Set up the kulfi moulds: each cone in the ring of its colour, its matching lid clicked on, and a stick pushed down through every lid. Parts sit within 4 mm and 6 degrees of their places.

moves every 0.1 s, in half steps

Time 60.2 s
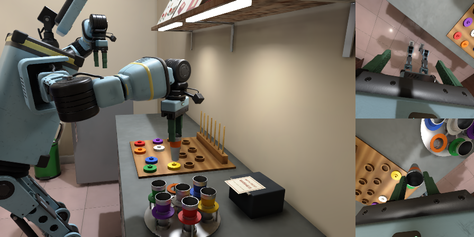C515 R501570456500600501460500408040e441529411 L403525598500600500558500418110e360503653

R508490396500520500500e458512474
R507490399500520500500
R506492416497516499500
R504494436497512499500
R502496466
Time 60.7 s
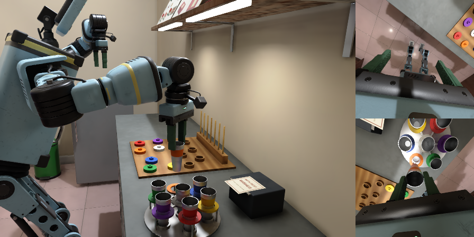C515 R503568433500600500447500415040e433531406 L403525597500600500558500418110e360503653

R501500487500502500500
hold
R501500502
hold
hold
R498526501
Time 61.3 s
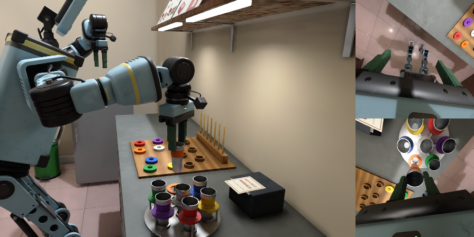C515 R503569433500600500447500415040e432531405 L403525598500600500558500418110e360503653

R498554501
R499568498
R500570500e496508498
R500568500
R500560500
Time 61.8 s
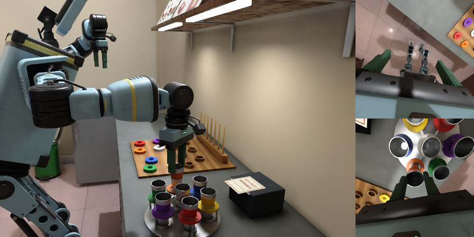C515 R503585433500600500447500415040e431532405 L403525597500600500558500418110e360503653

R498548501
R500532500
R500516500
hold
hold
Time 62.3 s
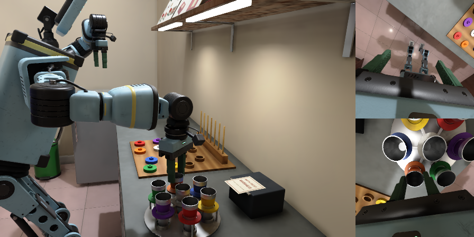C515 R503593432500600500446500416040e430531405 L403525598500600500558500418110e360503653

R501502502500500500518
R499496503
R498470504500498500500
R491448513500496500474
R475458547500484500500e496506498
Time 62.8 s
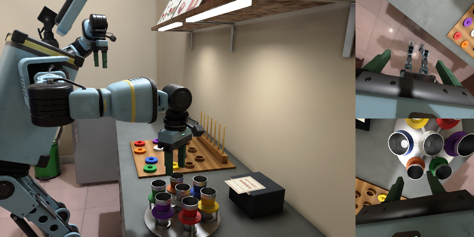C515 R501586435500600500449500414049e430531404 L403525597500600500558500418110e360503653

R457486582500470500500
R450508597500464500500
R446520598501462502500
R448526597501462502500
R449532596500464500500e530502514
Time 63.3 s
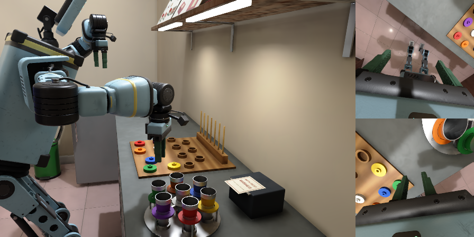C515 R487590461500600500481500402032e432531405 L403525597500600500558500418110e360502653

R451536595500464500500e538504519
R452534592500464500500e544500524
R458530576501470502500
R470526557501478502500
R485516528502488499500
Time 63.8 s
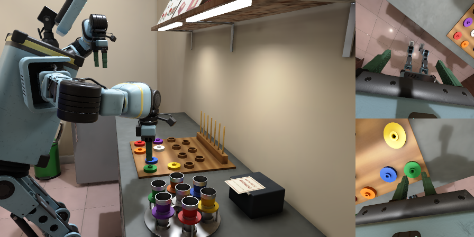C515 R477597480500600500507500400032e443531412 L403525598500600500558500418110e360503653

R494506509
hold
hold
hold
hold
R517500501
